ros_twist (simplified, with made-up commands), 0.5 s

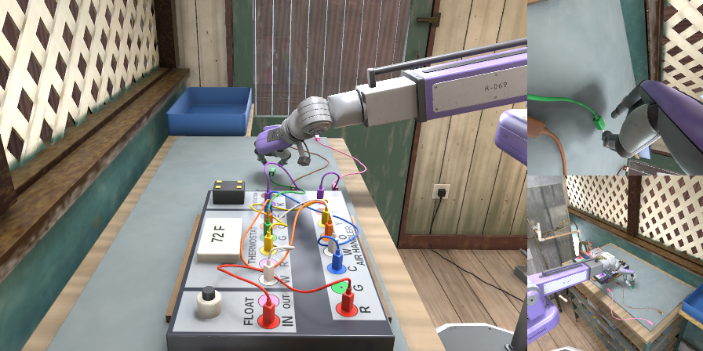R 692 -133 49, -13 -62 -77, 98 -21 0, 9, tips 15 27 122, 15 67 123, 6 36 87, -9 32 79, -18 33 70. Base. Camera 738 908 467, -2 -92 -40, -100 2 0

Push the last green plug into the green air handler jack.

twist: {linear: {x: 0.000, y: 0.001, z: -0.043}, angular: {x: -0.13, y: 0.03, z: 0.02}}
gripper: {position: 0.003}
thumb: {thumb_x: 0.000, thumb_y: 0.012, thumb_z: 0.000}
index: {index_x: 0.000, index_y: -0.008, index_z: -0.001}
middle: {middle_x: 0.000, middle_y: 0.000, middle_z: 0.000}
ring: {ring_x: 0.000, ring_y: 0.000, ring_z: 0.000}
little: {little_x: 0.000, little_y: 0.000, little_z: 0.000}
cmd_vel: {linear: {x: 0.000, y: 0.000}, angular: {z: 0.000}}
